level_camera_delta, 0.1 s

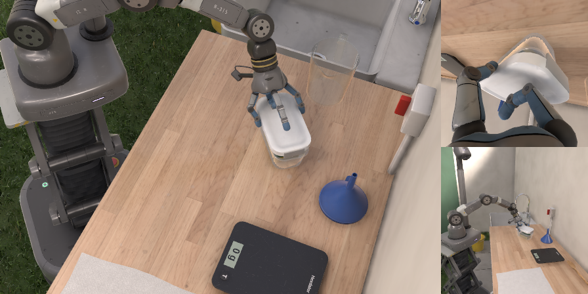R 173 1135 854, 26 84 -47, 95 -14 28, 93, tips 0 -44 125, -17 0 79, 0 62 124, -95 0 109. Camera 1224, 3 83 56, 100 -3 0

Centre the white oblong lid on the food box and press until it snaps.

R499505500498500499485t500513498i500500500m500482502r499500500
